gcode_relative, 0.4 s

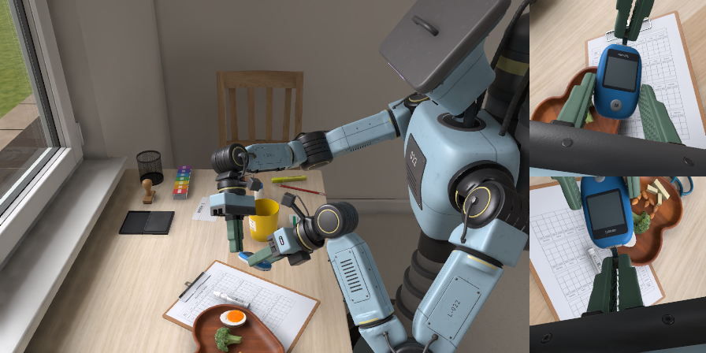R 519 119 154, -10 67 -73, 59 63 50, 4. L 460 170 161, 72 -18 -67, -61 -62 -49, 46. Camera 436 931 836, 2 -86 -52, -100 -2 0

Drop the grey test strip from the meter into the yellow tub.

T1 G91 G1 X10.6 Y-9.0 Z0.1 A0.0 B0.0 C0.0 S0.0
T2 G91 G1 X0.0 Y0.0 Z0.0 A0.0 B0.0 C0.0 S40.4
